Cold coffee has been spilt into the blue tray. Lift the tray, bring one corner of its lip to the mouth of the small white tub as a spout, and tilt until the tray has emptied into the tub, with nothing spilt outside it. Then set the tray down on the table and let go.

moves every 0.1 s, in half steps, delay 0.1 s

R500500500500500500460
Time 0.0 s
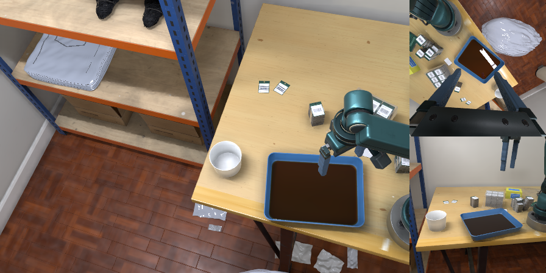C561 R542732352500600500410500457080

R500504506500502500460
R501510513499504501460
R500520524493514504500
R498530534486528505500
R499540541480542508500
R499544544474554510460
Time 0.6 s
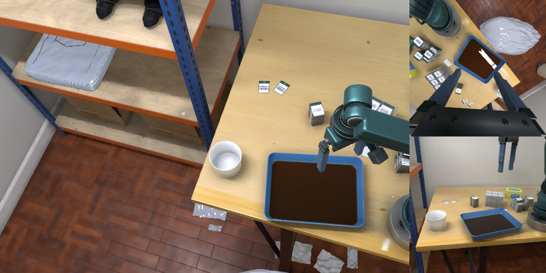C561 R542735356498600496407497463071

R501544543471562513486
R499542541468568513500
R497542538468568513500
R495542537468568513500
R495540537470568511500
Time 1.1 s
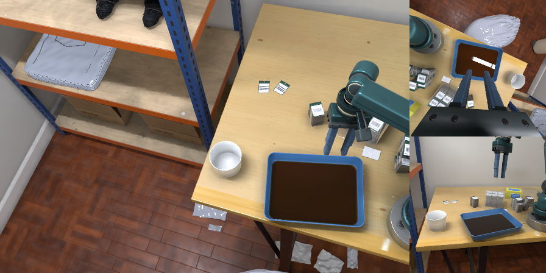C561 R541744364484596478401486509028

R497540535470568511500
R495540537468568513500
R495540537468568513500
R495540537468568513500
R495540537468568513500
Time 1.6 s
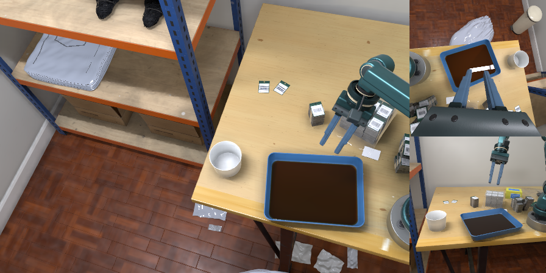C561 R540753372462587469421486559028

R495542537468568513500
R494544538468568513500
R494548538467568511500
R492550539467568511500
R491556538467568511500
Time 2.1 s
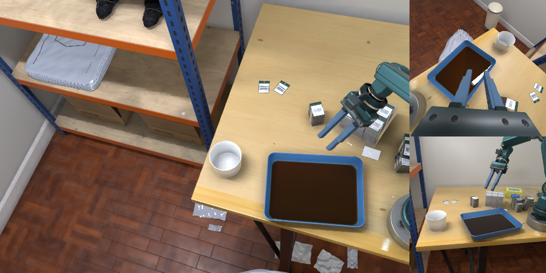C561 R539762380439575474461500592028

R490562539470568511500
R487572536474560510500
R484578530478548509500
R485570519486532505500
R487552509
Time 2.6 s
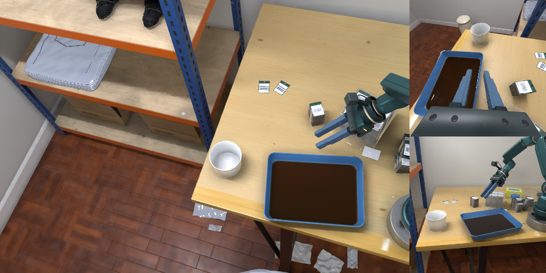C561 R536776388425565491505520598028

R490532504
hold
R497506500
R500502500500500500500
hold
